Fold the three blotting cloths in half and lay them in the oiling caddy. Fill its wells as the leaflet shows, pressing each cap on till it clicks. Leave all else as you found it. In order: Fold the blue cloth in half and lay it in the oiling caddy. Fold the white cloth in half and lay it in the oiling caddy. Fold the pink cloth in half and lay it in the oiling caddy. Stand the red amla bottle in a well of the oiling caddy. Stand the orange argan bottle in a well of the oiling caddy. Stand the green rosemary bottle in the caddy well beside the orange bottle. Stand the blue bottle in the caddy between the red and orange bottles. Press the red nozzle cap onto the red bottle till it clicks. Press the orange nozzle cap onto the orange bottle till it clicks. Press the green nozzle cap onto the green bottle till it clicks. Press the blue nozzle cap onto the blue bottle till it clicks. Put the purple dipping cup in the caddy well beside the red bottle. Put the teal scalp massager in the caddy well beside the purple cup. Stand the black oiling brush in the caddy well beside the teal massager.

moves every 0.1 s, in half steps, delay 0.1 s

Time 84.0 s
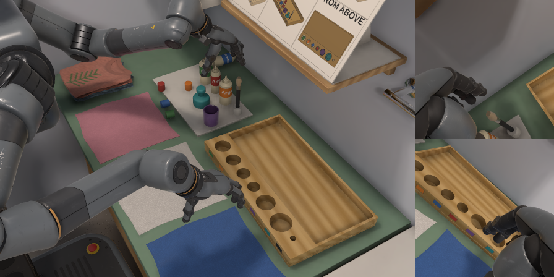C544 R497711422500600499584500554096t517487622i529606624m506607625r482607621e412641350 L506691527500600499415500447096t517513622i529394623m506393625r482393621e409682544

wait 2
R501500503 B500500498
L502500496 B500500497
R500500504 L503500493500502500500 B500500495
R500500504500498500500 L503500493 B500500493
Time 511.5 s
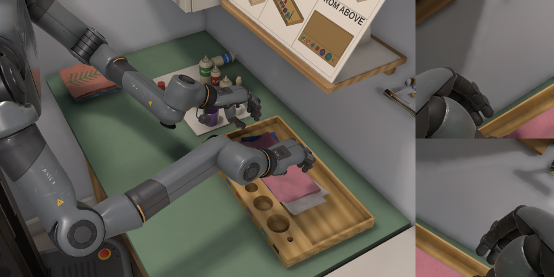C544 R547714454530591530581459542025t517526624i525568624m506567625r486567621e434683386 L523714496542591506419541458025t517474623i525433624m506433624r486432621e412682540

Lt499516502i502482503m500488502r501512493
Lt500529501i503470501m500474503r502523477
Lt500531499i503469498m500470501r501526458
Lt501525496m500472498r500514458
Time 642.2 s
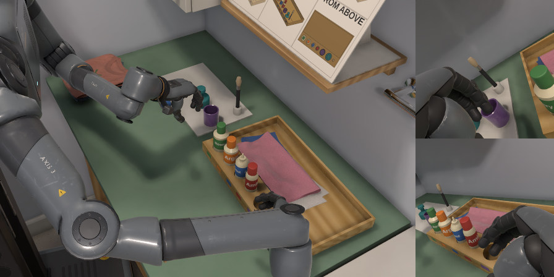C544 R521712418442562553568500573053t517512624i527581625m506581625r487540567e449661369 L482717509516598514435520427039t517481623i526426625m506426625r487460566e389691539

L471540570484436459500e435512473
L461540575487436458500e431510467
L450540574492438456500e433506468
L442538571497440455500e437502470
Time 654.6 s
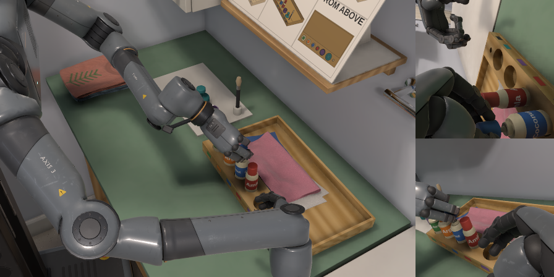C544 R521712418442562553568500573053t517512624i527581625m506581625r487540567e449661369 L516716467557575533451499587015t518470623i525440625m506439625r486457556e423673543

L499510502
L500510500
L498510499
L500508500
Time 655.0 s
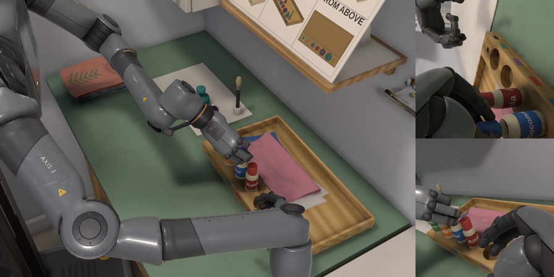C544 R521712418442562553568500573053t517512624i527581625m506581625r487540567e449661369 L516718467557575533451499587015t518470623i525440625m506439625r486457556e422674542

L500506500
L500506500
hold
L500502500
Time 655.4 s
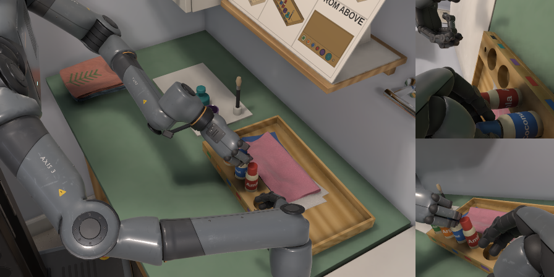C544 R521712418442562553568500573053t517512624i527581625m506581625r487540567e449661369 L516719467557575533451499587015t518470623i525440625m506439625r486457556e422674542

hold
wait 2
L500500500
L500504500
hold
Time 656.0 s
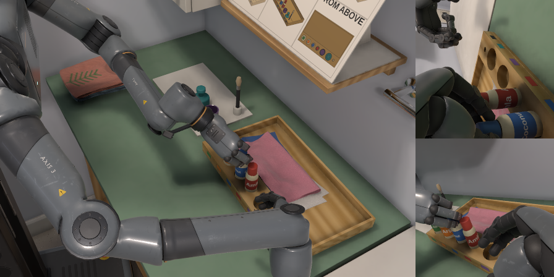C544 R521712418442562553568500573053t517512624i527581625m506581625r487540567e449661369 L516720467557575533451499587015t518470623i525440625m506439625r486457556e422675542

L499506502
L499508502
L500508500501500503500
L500510500
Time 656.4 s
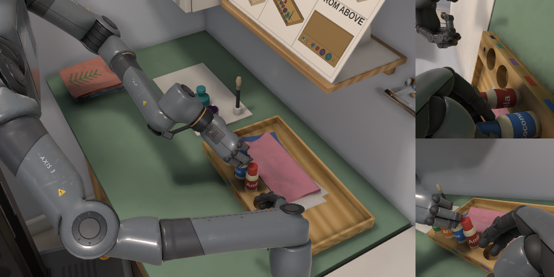C544 R521712418442562553568500573053t517512624i527581625m506581625r487540567e449661369 L516720467557575533451499587014t517470623i525440625m506439625r486457556e422675542

L499512502
hold
hold
L501506503
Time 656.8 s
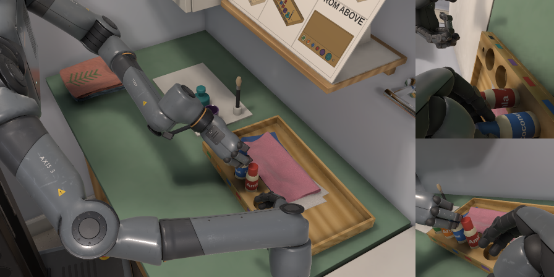C544 R521712418442562553568500573053t517512624i527581625m506581625r487540567e449661369 L516721467557575533451498587014t516470623i525440625m506438625r486457556e422675541

L501500503
L501498503
L502494501
L500492500
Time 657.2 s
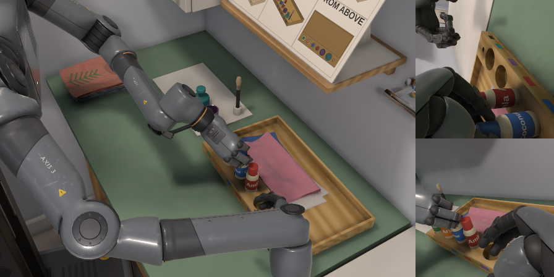C544 R521712418442562553568500573053t517512624i527581625m506581625r487540567e449661369 L516720467556576533451498587015t517470623i525440625m506438625r486457556e422674542

L500490500
L500492500
hold
hold
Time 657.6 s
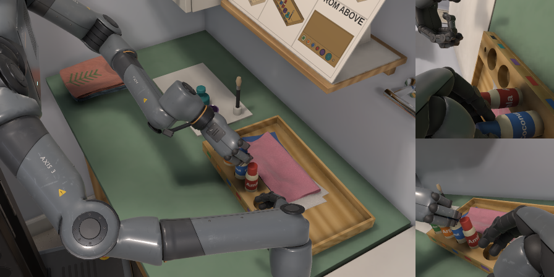C544 R521712418442562553568500573053t517512624i527581625m506581625r487540567e449661369 L516719467556576533451498587015t517470623i525440625m506438625r486457556e422674542

hold
L500502500
L500506500
L498508499
L498506499
hold
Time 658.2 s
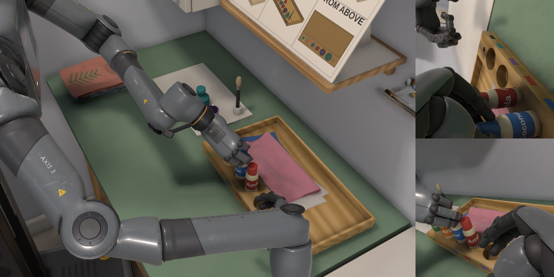C544 R521712418442562553568500573053t517512624i527581625m506581625r487540567e449661369 L516720467556576533451498587015t517470623i525440625m506438625r486457556e422674542

hold
hold
Rt500495500i501506500m500505500 L500498500t502487496i500506498m500507497
Rt500492500i501508500m500508500 L500496500t500501500i500501500m500501500
Rt500493500 Li500499500m500499500
